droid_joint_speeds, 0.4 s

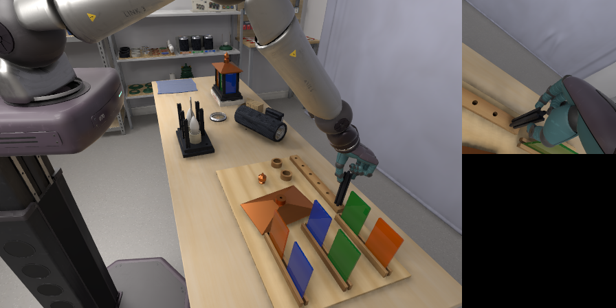R joints 10 75 16 66 -17 5 -7, 733 30 132, 0 0 -100, 97 22 0, 14, tips 15 26 124, 15 67 126, 6 43 74, -10 40 66, -21 39 60. Torso joints 842. Base. Camera 367 -487 578, 7 82 -56, 100 -8 1

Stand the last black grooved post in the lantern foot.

[0.00, 0.00, 0.00, 0.00, 0.00, 0.00, 0.00, 0.95, 0.002, 0.015, 0.000, 0.004, -0.021, 0.002, 0.000, 0.000, 0.000, 0.000, 0.000, 0.000, 0.000, 0.000, 0.000, 0.000, 0.000, 0.000, 0.000]
